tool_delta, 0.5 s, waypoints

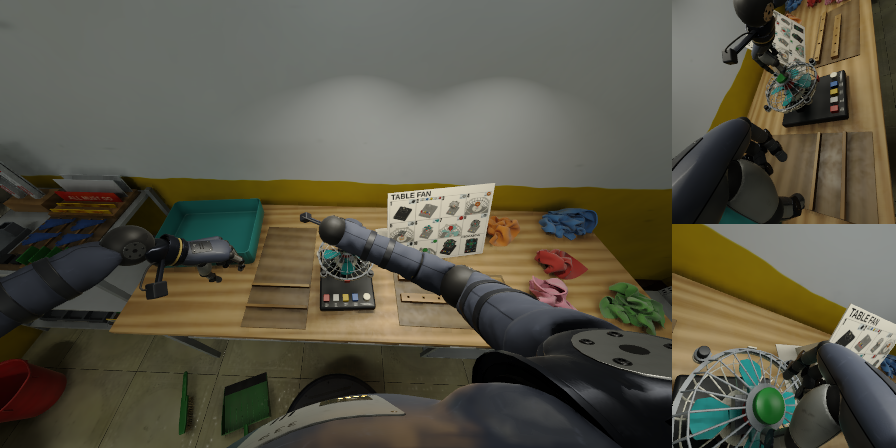R 39 625 437, 3 100 1, 49 -3 87, 40, tips 15 9 124, 15 84 126, 6 44 74, -10 40 66, -21 39 59. L -279 532 273, 0 100 0, -84 0 -55, 26, tips 15 -19 125, 15 -75 125, 6 -43 74, -10 -40 66, -22 -39 59. Camera 822, 0 77 64, 100 0 0

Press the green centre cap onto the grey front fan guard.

R499500499500500500483t500512500i500489500m500500500r500500500l500500500 L500500500500500500499t500500500i501500499m500500499r500500500l500500500
